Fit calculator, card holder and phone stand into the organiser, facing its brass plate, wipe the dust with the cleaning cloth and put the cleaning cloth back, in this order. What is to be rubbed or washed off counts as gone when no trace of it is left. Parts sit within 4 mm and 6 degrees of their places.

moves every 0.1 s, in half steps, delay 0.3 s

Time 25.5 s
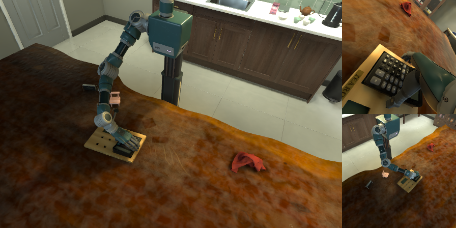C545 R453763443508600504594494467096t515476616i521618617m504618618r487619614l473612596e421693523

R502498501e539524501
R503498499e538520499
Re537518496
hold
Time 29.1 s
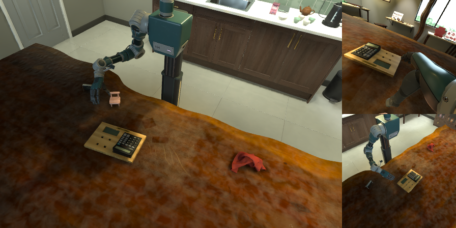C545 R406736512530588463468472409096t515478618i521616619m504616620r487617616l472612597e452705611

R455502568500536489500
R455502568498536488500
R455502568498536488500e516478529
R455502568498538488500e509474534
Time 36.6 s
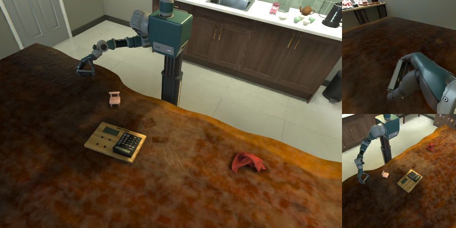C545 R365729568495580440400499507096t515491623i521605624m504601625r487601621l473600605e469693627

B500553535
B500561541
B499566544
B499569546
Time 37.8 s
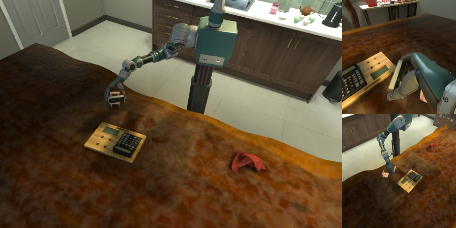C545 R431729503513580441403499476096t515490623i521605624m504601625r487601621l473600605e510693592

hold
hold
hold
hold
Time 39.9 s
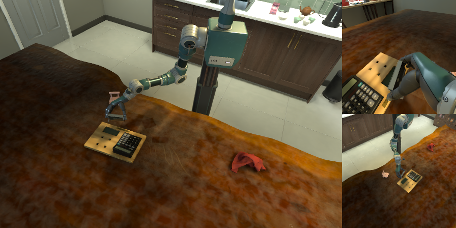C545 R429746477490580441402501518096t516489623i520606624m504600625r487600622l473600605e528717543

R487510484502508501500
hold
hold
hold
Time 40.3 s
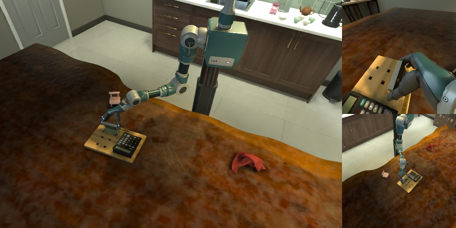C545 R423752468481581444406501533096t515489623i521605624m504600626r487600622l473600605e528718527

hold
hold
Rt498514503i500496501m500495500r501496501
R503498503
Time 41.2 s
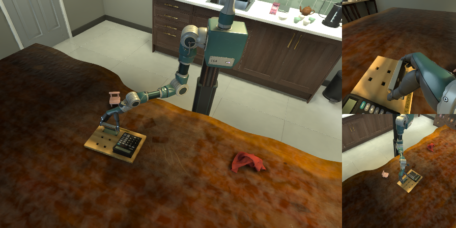C545 R423753468481581445406500533096t514490623i520604624m504601626r487601622l473600605e528718527

R502500501
R501504503
R500508504500502500500
R498510504
R501510503
R500508504
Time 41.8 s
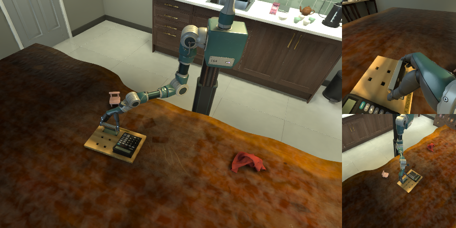C545 R422753468481581445406500533096t514490623i521604624m504601626r487601622l473600605e528718527

R500508504501502498500
R501510503
R502510501
R502510501
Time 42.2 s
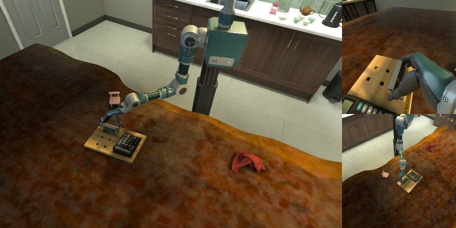C545 R422756469480581445406501534096t514490623i520604624m504601626r487601622l473600605e528718527

R502508501
R502510501
R504508502t500513503
hold
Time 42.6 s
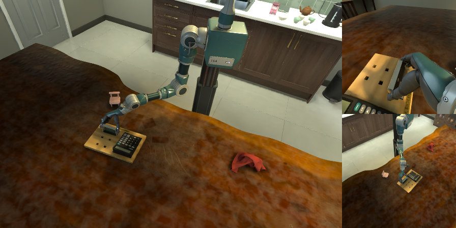C545 R422758469481581445406501535096t514490623i521604624m504601626r487601622l473600605e528718526

R502498501
hold
hold
hold
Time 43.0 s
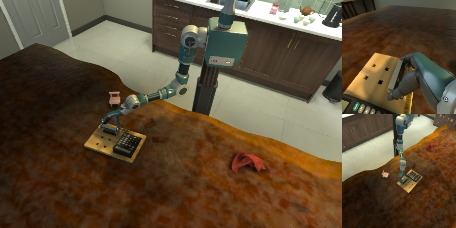C545 R422759469481581445406501535096t515489623i521604624m504601625r488601622l473600605e528718526

R502498501
hold
Rt500506502i500498501m500497501r500498501
Rt501500500i500499500m500500501r500500501
Rt500499500i500501500m500501500r500501500l500501499
Ri500501500m500502500r500502500l500502499
Rt500499500i500502500r500502500l500503498
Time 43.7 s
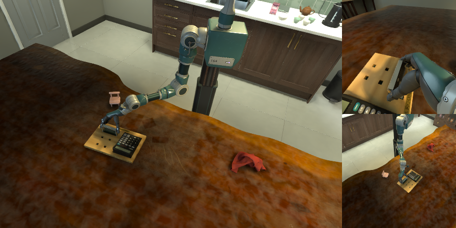C545 R422759469481581445406501535096t515487623i521605624m504602626r487602622l473600605e528718526

Rt500499500i500501500m500503500r500503500l500503498
Rt500495497i500504497m500507497r500507497l500509494
hold
Rt500498498i500502498l499506497
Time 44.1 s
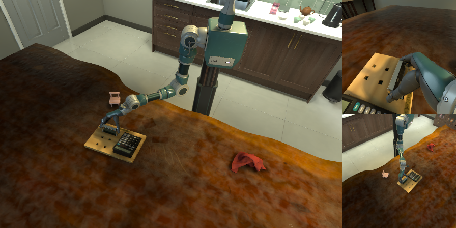C545 R422759469481581445406501535096t515485622i521608623m504604626r487604622l473602603e528718526

Rt500501500i501500500l499501500
Ri500499501l500498501
Rt500501501i500499501l500498501
Rl500499501
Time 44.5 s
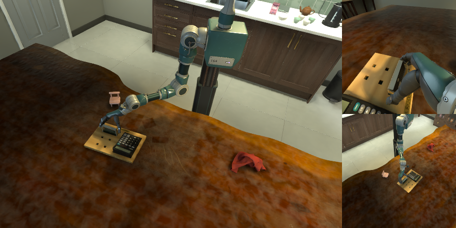C545 R422759469481582445406501535096t515483620i521611621m504610623r487610619l472611598e528718526

hold
hold
R503478508
R505454513
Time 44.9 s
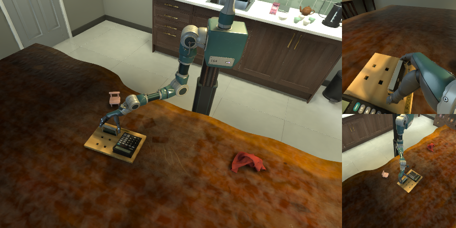C545 R422759469481581445406501535096t515483621i521610622m504610623r487611619l472609599e528718526

R507432518
R508426517
R505434513
R504450506
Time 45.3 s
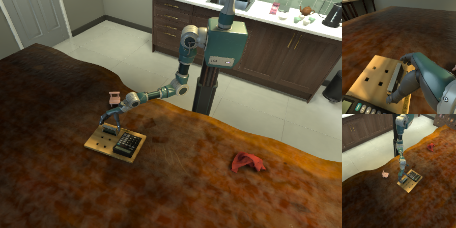C545 R422751471481581445406501535096t515483621i521610622m504610623r487611619l472608599e529718528

R504472502
R502488501
hold
hold
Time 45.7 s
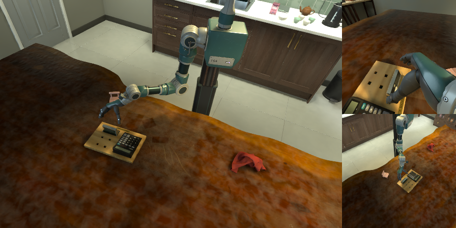C545 R423741472481581445406501535096t515483621i521610622m504610623r487611619l472608599e528718529

R502498501
hold
Rt500501501i501499501r500492502
Rt500503501i502497501m501498501r500460498l501478508
Rt500504502i502496502m502497502r502435472l505446500
Rm502497502r503446451l507435472
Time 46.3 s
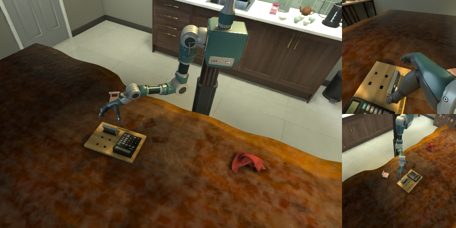C545 R423740472481582445406501535096t515483621i521610622m504610623r487608620l472608599e528718529

Rt500502501i501499501m501498501r503475453l505459454
Rl502487466
hold
Rr500500498l501500498
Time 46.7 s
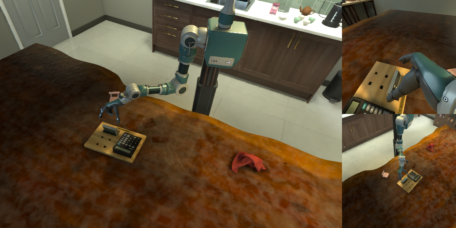C545 R423740472481581445406501535096t515487623i523607624m506607625r490540575l478539576e528718529

Rl501500498 B499504500
B496516500
Rl500500498 B492532500
B490542500
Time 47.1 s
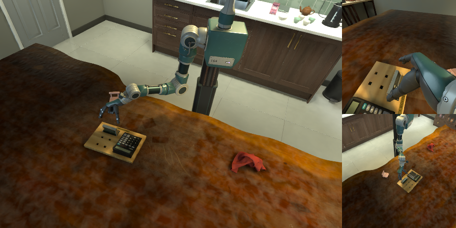C545 R423741472481582445406501535096t515488623i524606624m506607625r490540567l479538563e528718529

Rl500500499 B490541501
B493528501
Rl500501499
hold
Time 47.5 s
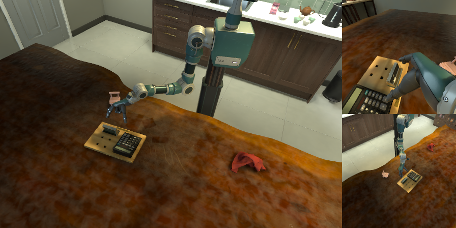C545 R439740474480581445406501535096t515488623i524606624m506607625r490540567l479539561e543718531

hold
hold
hold
hold
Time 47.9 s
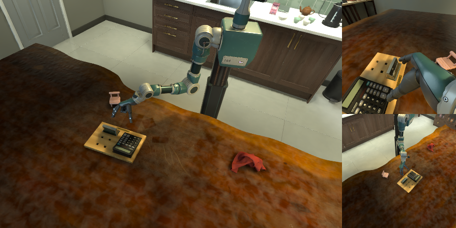C545 R440741474481582445406501535096t515488623i524606624m506607625r490540567l479539560e545718531

hold
hold
hold
hold
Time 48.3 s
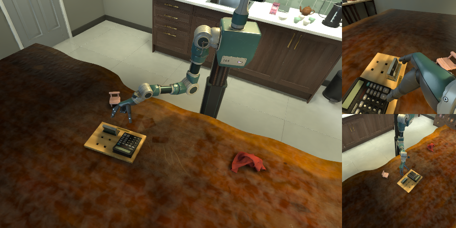C545 R441740474481581445406501534096t515488623i524606624m506607625r490540567l479539560e546718531

R497488518501506498500t500502500i500498500m500498500
R490478537504514495500t500504501i500498501m500497501r500500499
R482468557508522492500t500502500i500496501m500497500
R479468569508528491500t500506501i500494501m500495500
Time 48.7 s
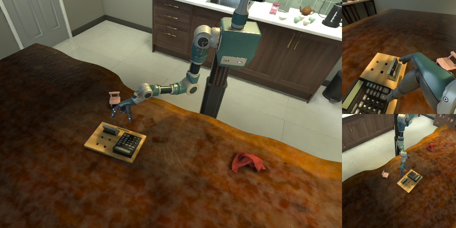C545 R441740474481582445406501535096t515488623i524606624m506607625r490540567l479539560e546718531

R475472578509532489500t500506501i500493501
R474480580509534489500t500507501i500495500m500495500
R472488579511536490500t500505500i500496500m500495500e465494489
R475496578512536488500t500504500i500497500m500493500
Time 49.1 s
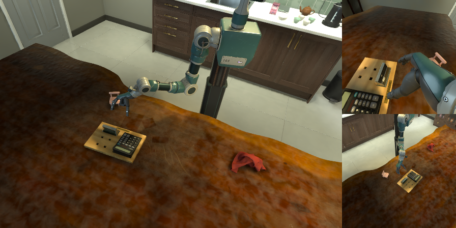C545 R436734488477586454415505552089t515495624i523598626m506601625r490540566l479539560e542718528

R475498578512534488500t500504500i500496500
R475498578512534488500t500504500i500494500m500493500
R473498578511534490500t500504500i500497500
R473498578511536490500t500506500i500495500m500493500
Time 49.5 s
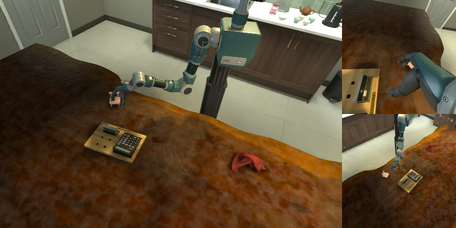C545 R431733505474591466431507572077t515501625i523593626m506594625r490540566l479539560e536717526

R473498578511536490500t500509500i500491500e447484501
R473498578512534488500t500506500i500490500m500493500
R474498580512534488500t500508500i500496500
R475498578511534490500i500495500m500493500
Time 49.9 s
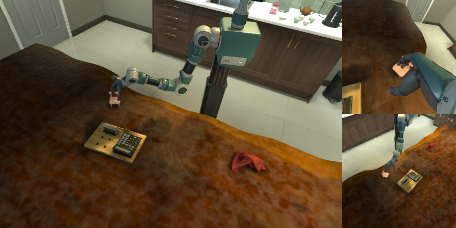C545 R425733521475595479451506587062t515508625i523585626m506586625r490540566l479539560e527715525

R475498572511532490500t500503500i500495500
R479498565508528491500t500503500i500495500m500495500
R483498549508522492500t500504500i500495500m500495500
R489498535504516495500m500495500
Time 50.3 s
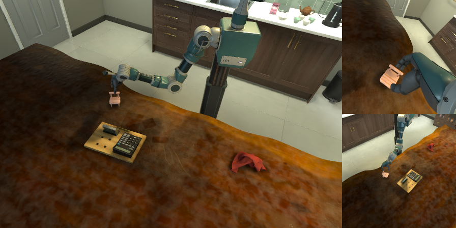C545 R420733537479598492473502596047t515515625i523577626m506578625r490540566l479539560e517710526

R497498518t500501500i500499500m501500500
Rt500505499i500497499m500498499l500500499
R502498501502500501500t500502500i500499500m500499500l500499500
Rt500504500i500498500m500497500
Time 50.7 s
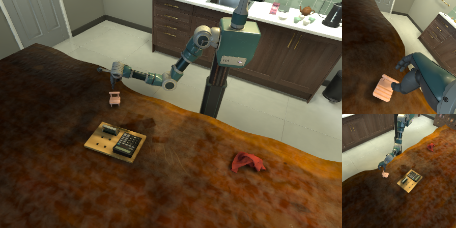C545 R417733544483598496484501599039t515519625i523573626m506573625r490540566l479539560e511707526

Rt499500500i500501500m500500501
R503508499
R504524500t500499500m500501500
R505540498
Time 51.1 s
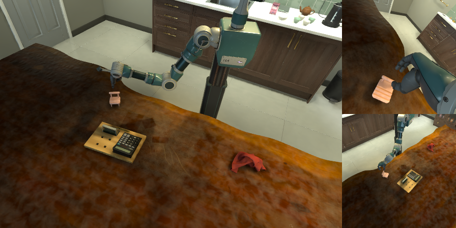C545 R417733545483598497485500599034t515522624i523571626m506571625r490540566l478539560e511707526

R504550500
R503552499
R501548498e498500506
R500538500500500500500
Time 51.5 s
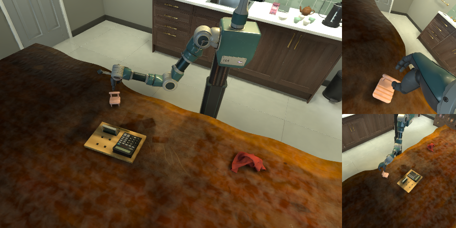C545 R417740544483598497484500599036t515521624i523572625m506572625r490540566l478539560e513708526

R500532500
R500522500
R502510501
R502500501
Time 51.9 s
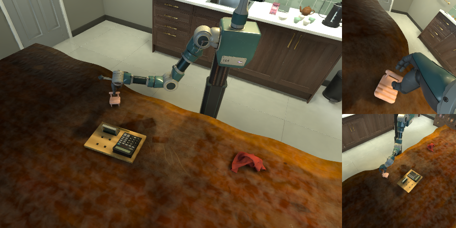C545 R417748544483599497485500599036t515521624i523572625m506572625r490540566l478539560e513709527

hold
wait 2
Rt500503500i500498500m500497500
Rt500505500i500495500m500495500
Rt500505500m500495500
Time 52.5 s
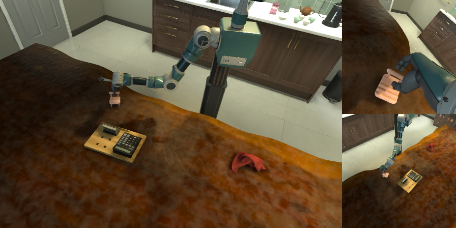C545 R417750544483598497485500599036t515522624i523572625m506572625r490540566l478539560e513709527

Rt500504500i500495500m500495500
Rt500504500i500495500m500495500
Rt500504500i500495500m500495500
Rt500504500i500495500m500495500
Rt500504500i500495500m500495500
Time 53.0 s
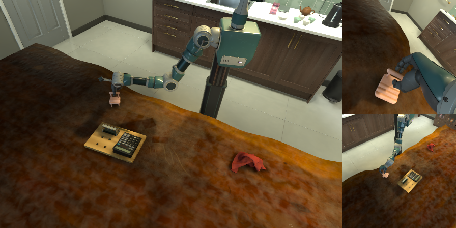C545 R417750544483598497485500599023t515527624i523566625m506566625r490540566l478539560e513709527

Rt500504500i500495500m500495500
Rt500504500i500495500m500495500
Rt499500500m500494500
Rt500504499i500498499m500498499
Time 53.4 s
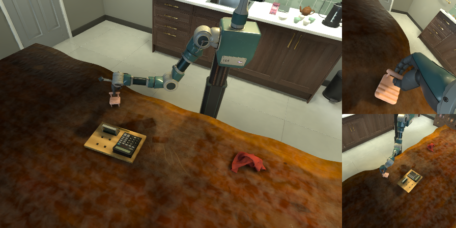C545 R417750544483598497485500599012t515532624i523560625m506559625r490540566l478539560e513709527

Rt501510497i499497499m500498498r500501498l501501498
Rt501514495i499496498m500497497r500500497
Rt501512496r500500497l501501497
Rt501512497i499494498m499493497r500500497
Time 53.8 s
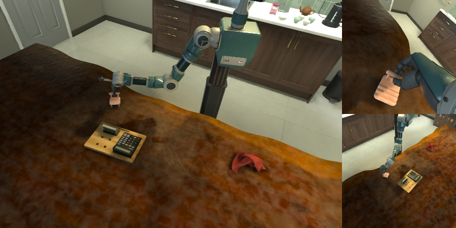C545 R417750544483598497485500599010t515532625i524557626m506556626r490540566l478539560e513709527

Rt501511497r500500497l500500498
Rr500500497l500500498
hold
Rm500494498r500501497l500501498
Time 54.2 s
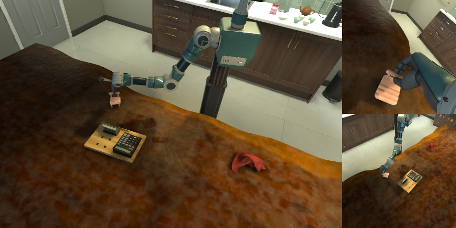C545 R417750544483598497485500599008t515534624i524557625m506557625r490540562l479540556e513709527

R502490501
R502476501l500501498
R502460501r499501498l500501498
R502448501
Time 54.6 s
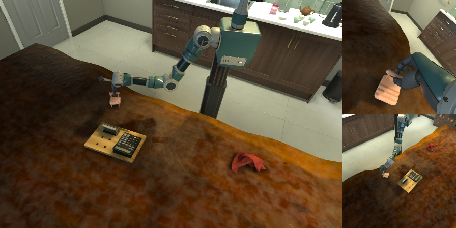C545 R417750544483598497485500599008t515534624i523557625m506557626r491541558l479540554e513709527

R502448501
R502458501r500502499
R504474502
hold
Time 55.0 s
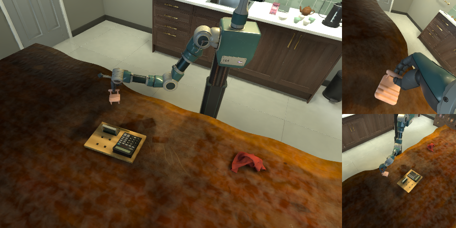C545 R417742544483598497485500599008t515534624i524557625m506557626r490542556l478542551e513708526

hold
hold
hold
hold
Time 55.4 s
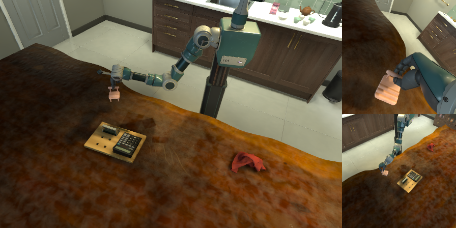C545 R417738544483598497485500599008t515534624i524557625m506557626r490543556l478542551e512708526

B499495505
B496487514
R500500500 B493477526
B491469535
B489462543
B488457548
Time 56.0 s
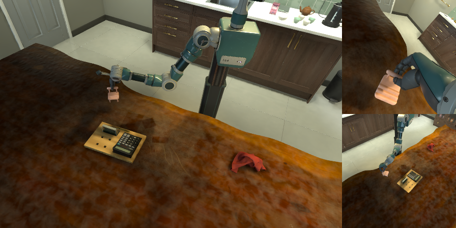C545 R413738540483598497481500598008t515534624i524557625m506557626r490543556l478542551e508708525

B488454552
B488453552
B488454551
B488457548
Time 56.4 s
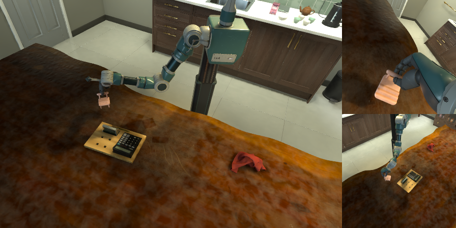C545 R400738525483598495470500595008t515534624i524557625m506557626r490543556l478542551e498708522

B490463542
B492470534
B494479525
B496488515
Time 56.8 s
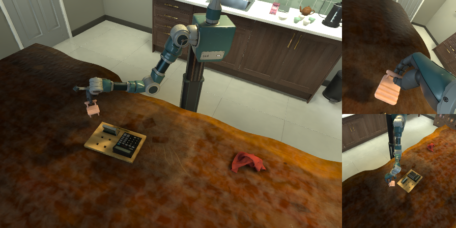C545 R385738501485599492456500590008t515534624i524557625m506557626r490543556l478542551e481708512

hold
hold
hold
hold
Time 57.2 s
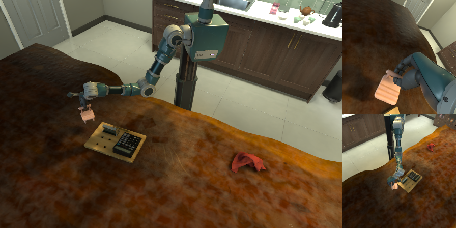C545 R381738493485599492451500587008t515534624i524557625m506557626r490543556l478542551e477708509

hold
hold
hold
hold
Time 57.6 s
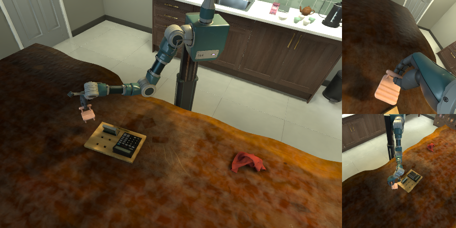C545 R382738494485598492452500587008t515534624i523557625m506557626r490543556l478542551e477708509

R507486494500492500500
R513472484500484500500
R519458476500474500500
R522452468500468500500
R523450466498464499500
